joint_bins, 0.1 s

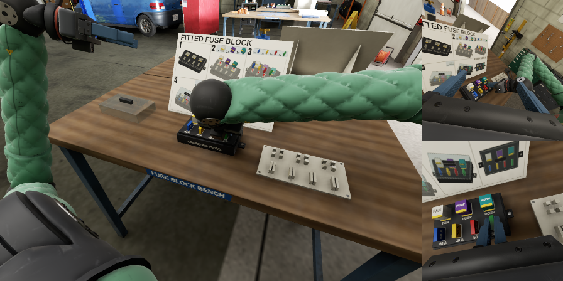R joints 99 2 -91 120 -120 95 105, 542 265 65, 61 13 -78, 21 -98 0, 8. L joints 6 55 55 134 -67 83 13, 441 483 305, 67 -69 -28, -62 -73 28, 110. Torso joints 488. Camera 129 53 408, 65 42 -63, 55 -84 0

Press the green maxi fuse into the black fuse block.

127 128 127 128 127 128 128 0 128 128 128 128 128 128 128 255 128
